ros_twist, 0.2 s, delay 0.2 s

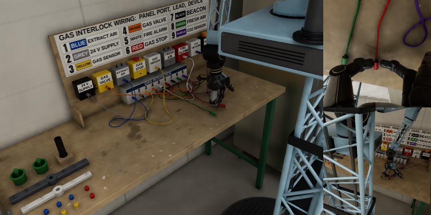R 443 -159 19, -7 -8 -99, 27 -96 6, 14, tips 0 -20 158, 30 125 157, 0 17 160, -30 124 157. Base. Camera -261 834 757, 65 -55 -53, -69 -72 -9

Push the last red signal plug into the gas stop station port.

twist: {linear: {x: 0.000, y: -0.002, z: -0.009}, angular: {x: 0.00, y: 0.00, z: 0.00}}
gripper: {position: 0.014}
thumb: {thumb_x: 0.000, thumb_y: 0.000, thumb_z: 0.000}
index: {index_x: 0.000, index_y: 0.000, index_z: 0.000}
middle: {middle_x: 0.000, middle_y: 0.000, middle_z: 0.000}
ring: {ring_x: 0.000, ring_y: 0.000, ring_z: 0.000}
cmd_vel: {linear: {x: 0.000, y: 0.000}, angular: {z: 0.00}}
